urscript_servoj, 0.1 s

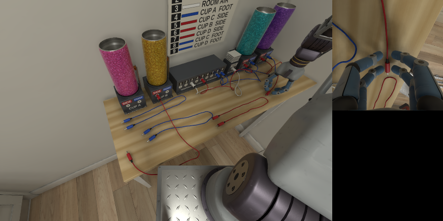R joints 38 40 95 0 45 100, 773 -366 26, 0 0 -100, -74 -67 0, 16, tips 18 -17 146, 18 16 146, -18 16 146, -18 -16 146. Torso joints 353. Base. Head 0 55. Camera 304 190 493, 58 0 -82, 0 -100 0
servoj([0.6596, 0.6913, 1.6617, -0.0003, 0.7870, 1.7470])
rq_move(222)
set_thumb([0.018, -0.017, 0.146])
set_index([0.018, 0.016, 0.146])
set_middle([-0.018, 0.016, 0.146])
set_ring([-0.018, -0.016, 0.146])
set_torso([0.353])
set_base([0.000, 0.000, 0.0000])
set_head([0.0004, 0.9568])

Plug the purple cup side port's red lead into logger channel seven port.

servoj([0.6582, 0.7133, 1.6687, -0.0103, 0.7532, 1.7581])
rq_move(240)
set_thumb([0.018, -0.015, 0.147])
set_index([0.018, 0.015, 0.147])
set_middle([-0.018, 0.014, 0.147])
set_ring([-0.018, -0.015, 0.147])
